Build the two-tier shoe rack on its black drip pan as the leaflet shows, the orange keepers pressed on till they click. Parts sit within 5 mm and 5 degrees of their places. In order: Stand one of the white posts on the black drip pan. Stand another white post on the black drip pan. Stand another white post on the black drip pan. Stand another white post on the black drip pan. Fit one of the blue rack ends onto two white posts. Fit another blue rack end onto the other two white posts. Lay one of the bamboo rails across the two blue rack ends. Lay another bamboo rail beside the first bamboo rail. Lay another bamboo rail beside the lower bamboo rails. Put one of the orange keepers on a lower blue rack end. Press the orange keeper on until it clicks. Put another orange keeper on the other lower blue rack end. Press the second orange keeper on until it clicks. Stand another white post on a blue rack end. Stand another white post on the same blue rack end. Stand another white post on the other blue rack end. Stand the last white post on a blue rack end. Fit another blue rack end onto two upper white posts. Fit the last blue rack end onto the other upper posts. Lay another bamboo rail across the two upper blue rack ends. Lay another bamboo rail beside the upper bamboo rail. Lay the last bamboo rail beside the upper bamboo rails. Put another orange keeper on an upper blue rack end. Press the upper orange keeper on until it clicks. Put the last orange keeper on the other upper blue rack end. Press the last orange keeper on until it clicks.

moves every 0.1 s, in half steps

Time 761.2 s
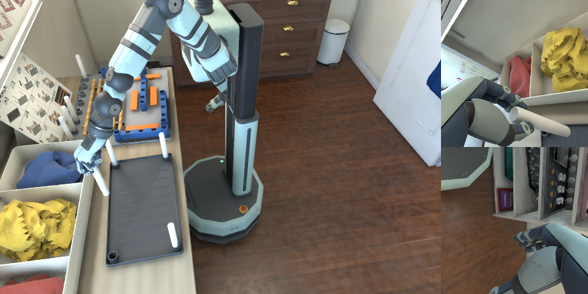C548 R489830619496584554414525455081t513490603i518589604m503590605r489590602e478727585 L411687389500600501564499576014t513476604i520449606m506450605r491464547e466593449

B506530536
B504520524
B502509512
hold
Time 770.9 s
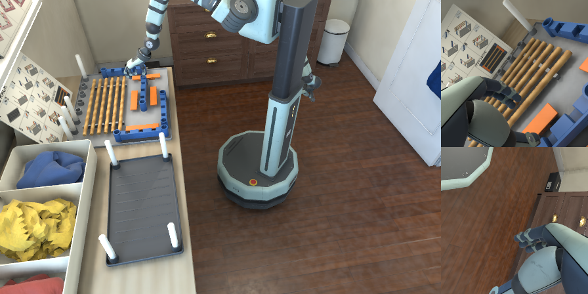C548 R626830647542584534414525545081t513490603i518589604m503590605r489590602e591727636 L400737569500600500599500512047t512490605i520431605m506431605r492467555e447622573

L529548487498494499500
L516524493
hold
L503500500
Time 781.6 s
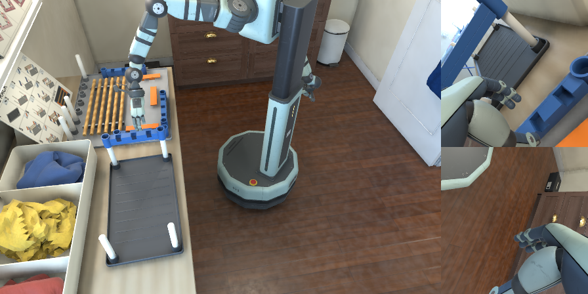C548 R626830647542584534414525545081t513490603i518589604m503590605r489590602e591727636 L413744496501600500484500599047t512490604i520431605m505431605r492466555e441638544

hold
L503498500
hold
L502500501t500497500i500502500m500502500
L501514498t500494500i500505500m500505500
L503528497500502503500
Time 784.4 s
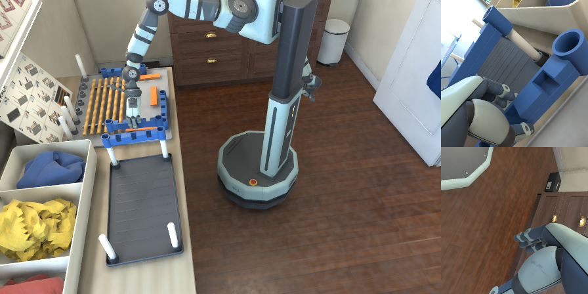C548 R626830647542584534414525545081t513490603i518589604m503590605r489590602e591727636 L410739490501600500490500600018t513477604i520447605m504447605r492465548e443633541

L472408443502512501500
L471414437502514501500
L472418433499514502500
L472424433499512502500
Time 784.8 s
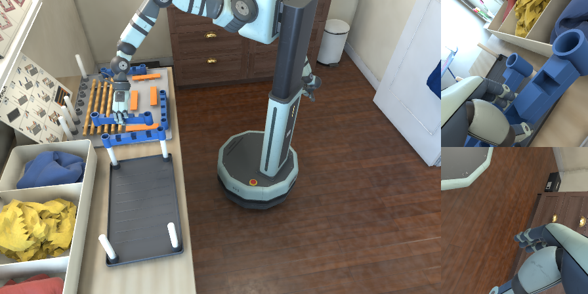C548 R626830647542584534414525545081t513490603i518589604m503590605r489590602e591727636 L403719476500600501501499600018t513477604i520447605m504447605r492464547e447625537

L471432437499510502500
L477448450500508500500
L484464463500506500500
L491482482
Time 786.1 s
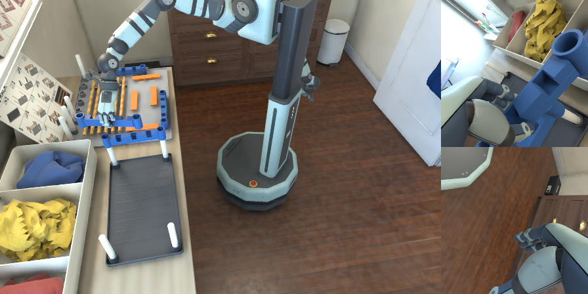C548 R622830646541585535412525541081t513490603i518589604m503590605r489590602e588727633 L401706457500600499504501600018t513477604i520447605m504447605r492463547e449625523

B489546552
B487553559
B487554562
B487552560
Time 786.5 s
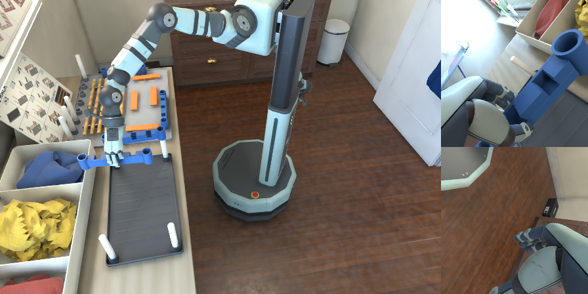C548 R605830635535584542407525527081t513490603i518589604m503590605r489590602e573727618 L417708411500600500488500599018t513477604i520447605m504447605r492463547e455625487

B488547555
B490539545
B493528533
B497516519
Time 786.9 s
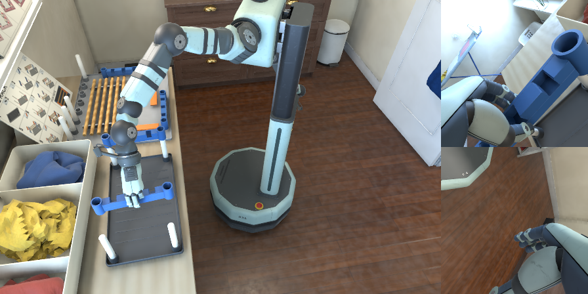C548 R593830625529584546404525514081t513490603i518589604m503590605r489590602e564727604 L437708377500600501475499597018t513477604i520447605m504447605r492463547e464624458

hold
hold
hold
Lt502471488
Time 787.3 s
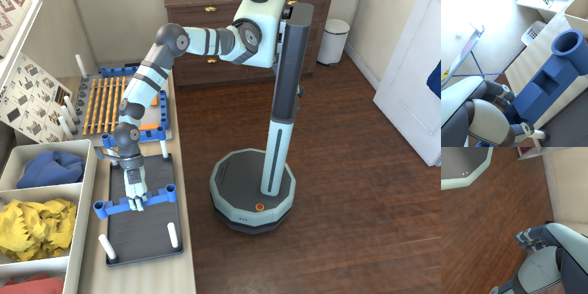C548 R592830625528584546404525513081t513490603i518589604m503590605r489590602e563727603 L438706377500600500474500596018t513477604i520447605m504447605r492463547e465624456

hold
hold
hold
hold
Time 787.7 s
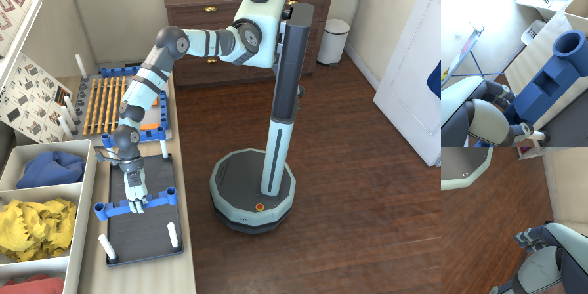C548 R592830624528584546404525513081t513490603i518589604m503590605r489590602e563727603 L439708375500600500474500596018t512477604i520447605m504447605r492463547e465625456

hold
hold
L500508487500502500500
L497520472500504500500
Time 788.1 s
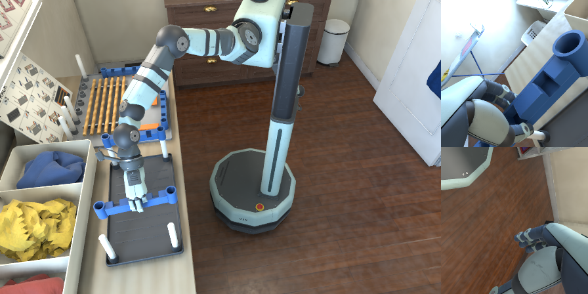C548 R592830625528584546404525513081t513490603i518589604m503590605r489590602e563727603 L438708375500600500474500597018t512477604i520447605m504447605r492463547e465626455

L496528458500508500500
L493530452500508500500
L495526459500508500500
L497518472
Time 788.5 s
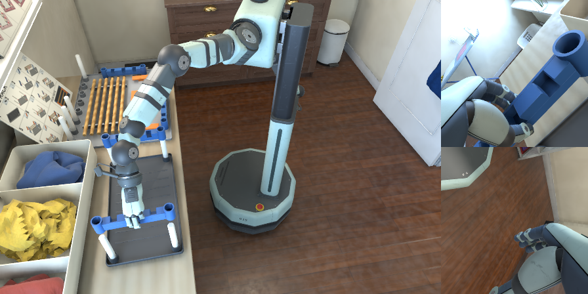C548 R592830624528584546404525513081t513490603i518589604m503590605r489590602e563727603 L437714365500600501479499598018t512477604i520447605m504447605r492463547e465637449

L499506486499504502500
hold
hold
hold
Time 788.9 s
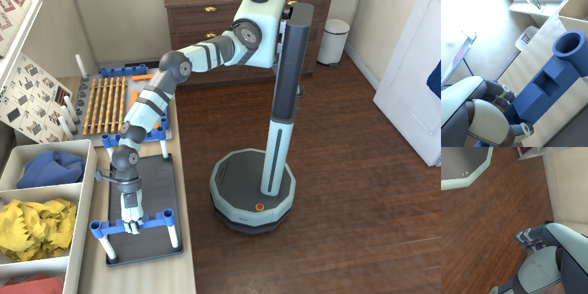C548 R592830624528584546404525513081t513490603i518589604m503590605r489590602e563727603 L437715363500600500481500598018t512477604i520447605m504447605r492463547e466640448

hold
hold
L503508503
L503518503500498500500
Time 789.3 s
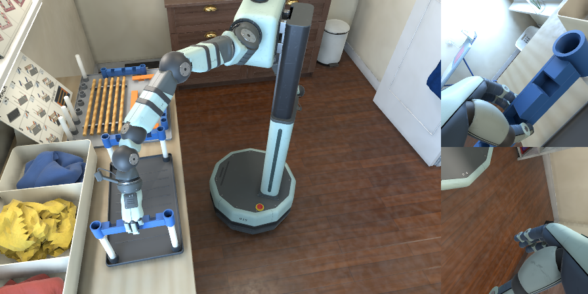C548 R592830624528584546404525513081t513490603i518589604m503590605r489590602e563727603 L437716363500600500481500598018t512477604i520447605m504447605r492463547e466641448

L503530503
L502536501
L502540501
L500534503
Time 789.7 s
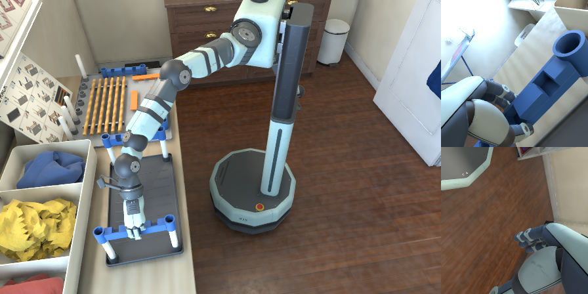C548 R592830624528584546404525513081t513490603i518589604m503590605r489590602e563727603 L437725363500600500480500598018t512477604i520447605m504447605r492463547e465647447

L503520503
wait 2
L503502503
Lt502478492i498512496m501510496
L503498503t500492498i499504499m501504499
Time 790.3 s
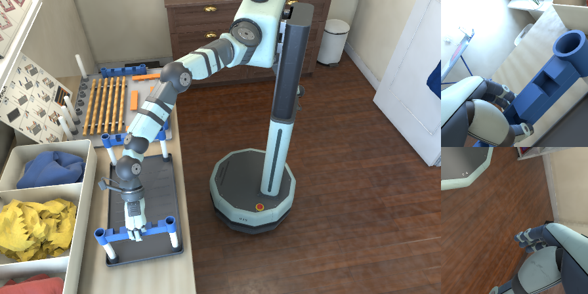C548 R592830624528584546404525513081t513490603i518589604m503590605r489590602e563727603 L437726363500600500480500598018t512477604i520447605m504447605r492463547e465649447

L503496503t500501500i500499500m499500500
L502494501m499499500
L500490503i500499500
L500478503t500500499i500499500m500499500
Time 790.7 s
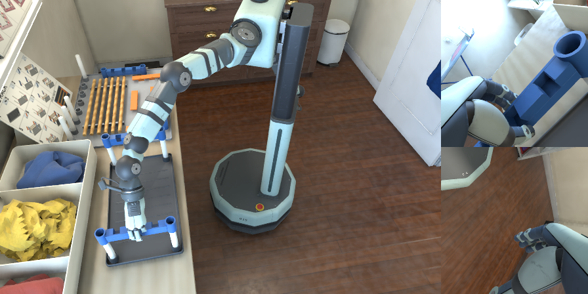C548 R592830624528584546404525513081t513490603i518589604m503590605r489590602e563727603 L437725363500600500480500598023t511480604i519445606m504445606r492463547e465648447

L500464503t500502500i500497500m500497500
L501454506t501506500i500494500m500493500r500501502
L500454513498502499500i500493500m501492500r500502505
L494464532497508500500m501495500r500502505
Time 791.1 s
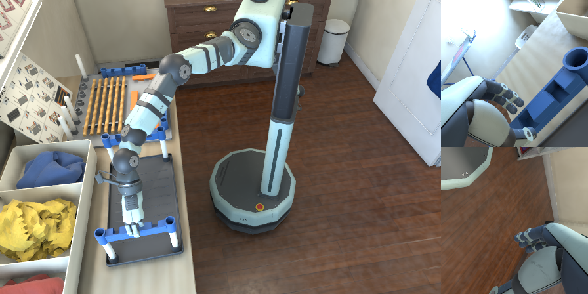C548 R592830624528584546404525513081t513490603i518589604m503590605r489590602e563727603 L437719364500600500480500598031t512483604i519440606m504440606r492464548e465641448

L485480555497514500500t500501500r500501505
L476486582496518499500r500501504
L473488602494522498500i501499500
L471486611493526499500
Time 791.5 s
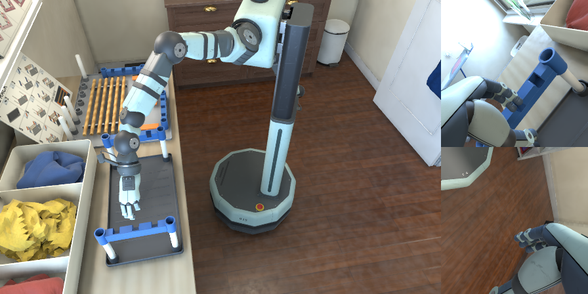C548 R592830624528584546404525513081t513490603i518589604m503590605r489590602e563727603 L433715376500600498490502599036t512485604i519437606m505437606r492466554e462627457

L471488614494528501500
L471490614496526499500
L469490612496526499500e485458571
L469488612494526501500e488464571
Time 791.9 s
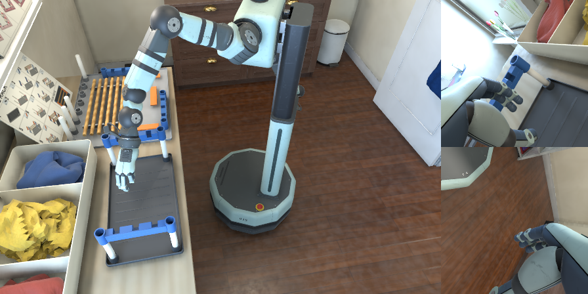C548 R592830624528584546404525513081t513490603i518589604m503590605r489590602e563726603 L425712402499600493512507599036t512485604i520436606m505437606r492466555e459616471

L469488612496526502500e492466569
L471490614496526502500
L471490614496528502500
L471494614494528501500
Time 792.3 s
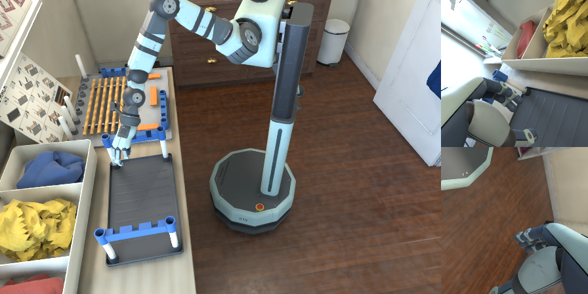C548 R592830624528584546404525513081t513490603i518589604m503590605r489590602e563726602 L419711422497599490528511595036t512485604i520436606m505437606r492466555e458610486

L469496612496526502500
L471502611496526502500
L471506611495526503500
L472512609495526503500
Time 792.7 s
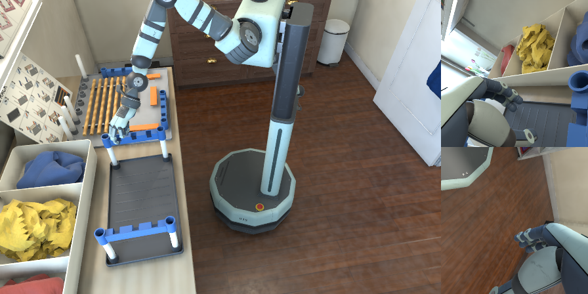C548 R592830624528584546404525513081t513490603i518589604m503590605r489590602e563726602 L412711445493599487546514588036t512485604i520436606m505437606r492466555e457609500

L471516611495526503500
L470520608496526505500
L472526609497528503500
L473530605497526503500
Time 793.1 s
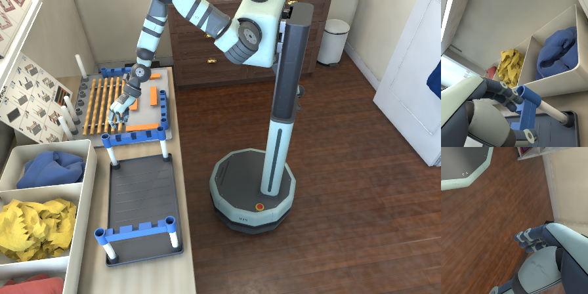C548 R592830625528584546404525513081t513490603i518589604m503590605r489590602e563726602 L404715471488598486563519575036t512485604i520436606m505437606r492466555e456612514

L473534605496526505500
L473538605496526505500
L473540605496528505500
L473540602496528505500
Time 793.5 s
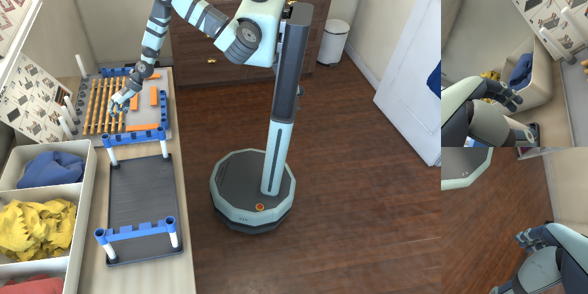C548 R592830625528584546404525513081t513490603i518589604m503590605r489590602e563726602 L399722490483597486574522563036t512485604i520436606m505437606r492466555e454621527

L473540602496526505500e493546536
L473540602498526506500e487544515
L473540602498526506500e484548507
L472540599498526506500e485550508
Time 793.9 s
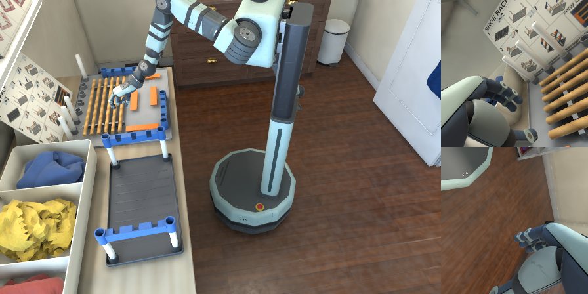C548 R592830625528584546404525513081t513490603i518589604m503590605r489590602e563727603 L392732514476596487585527545036t512485604i520436606m505437606r492466555e452630532

L472540599498528506500e490552515
L473540602498528506500e490560515
L473540602498526506500e490562510
L473538595499524507500e494562511
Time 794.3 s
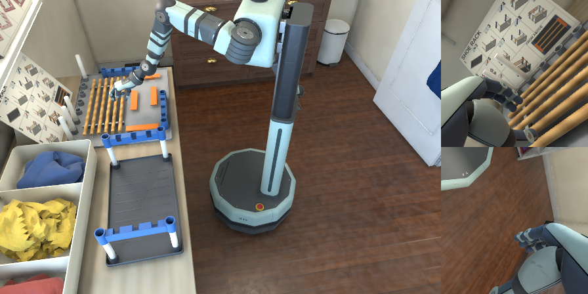C548 R592830625528584546404525513081t513490603i518589604m503590605r489590602e563727603 L386739533471595490591530530036t512485604i520436606m505437606r492466555e450642535

L475534583501524506500e497556510
L484528567500520503500e497544503
L489516545500512503500e497534503
L495508522500506503500
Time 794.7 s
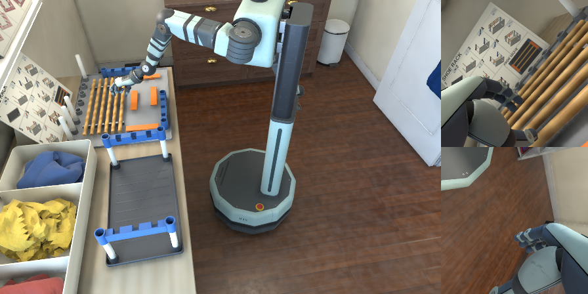C548 R592830625528584546404525513081t513490603i518589604m503590605r489590602e563727603 L381747550467594494593533515036t512485604i520436606m505437606r492466555e450652536

hold
hold
hold
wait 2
L501500496
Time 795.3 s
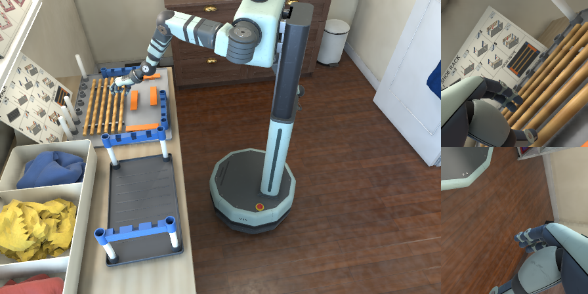C548 R592830625528584546404525513081t513490603i518589604m503590605r489590602e563727602 L380747551466594495593534514036t512485604i520436606m505437606r492466555e450653537

hold
L501500496
hold
hold
L503512497501500498500t500498501i500503500m501502500
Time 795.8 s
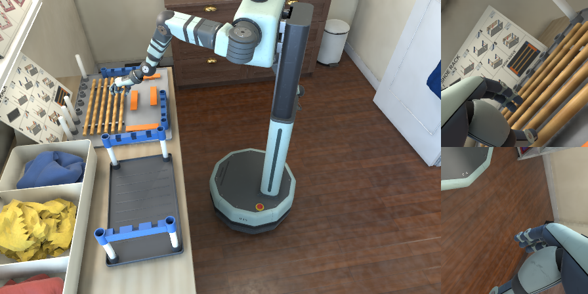C548 R592830625528584546404525513081t513490603i518589604m503590605r489590602e563727602 L380747551466594495593534514036t512485604i520436606m505437606r492466555e450653536

L504526498500500497500t500495501i500506500m501506500
L504536498t500495500
L501536498i500502500m500502500
L501532498t501491498i499505499m499504498
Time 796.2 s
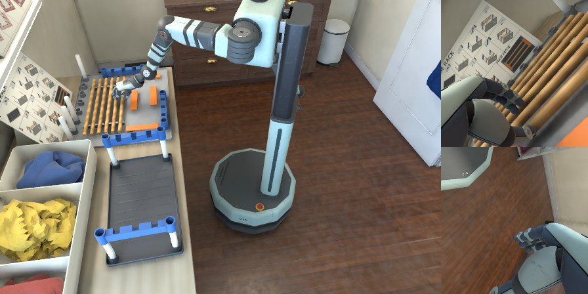C548 R592830625528584546404525513081t513490603i518589604m503590605r489590602e563727603 L381753550468594494593533514027t512481605i520441606m506442606r492466555e450659537

L501526498t500499500i500502500m500502500
L503520500t500496499i500503499m500503499
L503514500t500501500i500499500m500499500
L501506498m500499500
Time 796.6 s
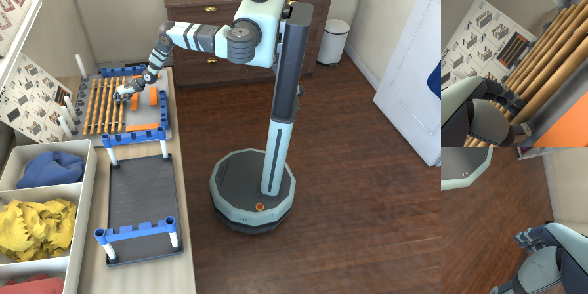C548 R592830625528584546404525513081t513490603i518589604m503590605r489590602e563727603 L381758550468594494593533514019t513476604i520445605m505444605r492466555e450664537

Lt500502501
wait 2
Lt500498500i500501500m500501500
Lt500494500i500504500m500504500
hold
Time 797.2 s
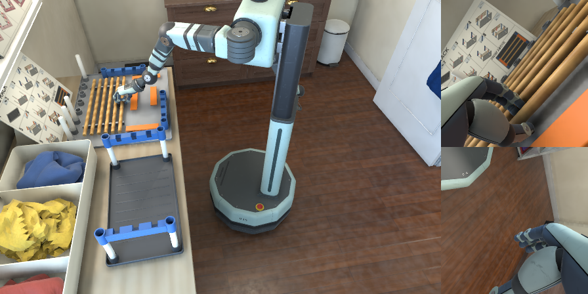C548 R592830625528584546404525513081t513490603i518589604m503590605r489590602e563727602 L381759550468594494593533514019t513476605i520445605m505445605r492466555e450664537

Lt500495500i500504500m500504500
Lt500495500i500505500m500505500
Lt500497499i500501500m500501500
Lt501492497i499502499m500502498r500500499
